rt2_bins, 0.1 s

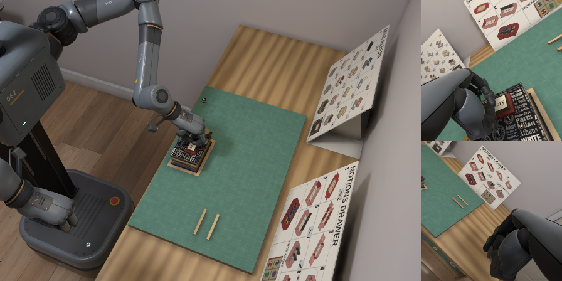R 437 -301 288, 0 0 -100, 99 17 0, 0, tips 23 44 80, 23 47 124, 6 44 75, -13 41 66. L 568 155 92, 5 2 -100, -97 -22 -5, 0, tips 17 -39 107, 24 -50 108, 6 -44 71, -13 -40 62. Base. Camera 920 -566 1205, -22 55 -81, 93 38 0

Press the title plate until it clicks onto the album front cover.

0 128 128 128 128 128 128 254 128 128 128 128 128 128 128 128 128 128 128 128 128 128 127 128 128 128 255 128 128 128 128 128 128 128 128 127 128 128 127 128 128 128
